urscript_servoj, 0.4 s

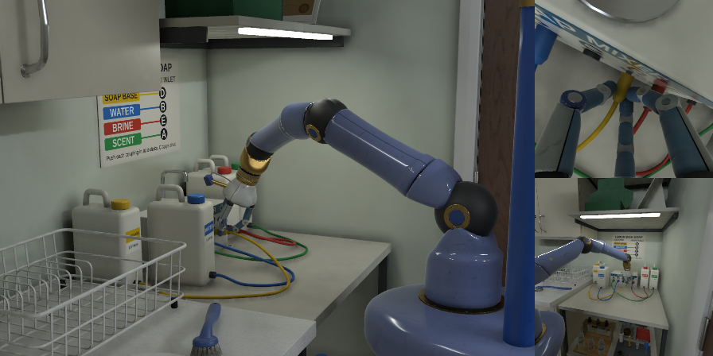R joints 6 58 -36 62 53 51 39, 718 -239 950, 43 0 -90, 1 -100 0, 10, tips 0 -18 149, 6 8 147, -7 8 146. Torso joints 549. Camera -163 1237 1389, 45 -88 -17, -89 -45 -1
servoj([0.1127, 1.0142, -0.6205, 1.0742, 0.9204, 0.8904, 0.6826])
rq_move(238)
set_thumb([0.000, -0.018, 0.149])
set_index([0.006, 0.008, 0.147])
set_middle([-0.007, 0.008, 0.146])
set_torso([0.549])

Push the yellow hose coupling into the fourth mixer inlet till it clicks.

servoj([0.1216, 1.0410, -0.6215, 1.0210, 0.9212, 0.8969, 0.7096])
rq_move(233)
set_thumb([0.000, 0.014, 0.131])
set_index([-0.003, -0.015, 0.135])
set_middle([0.002, -0.014, 0.135])
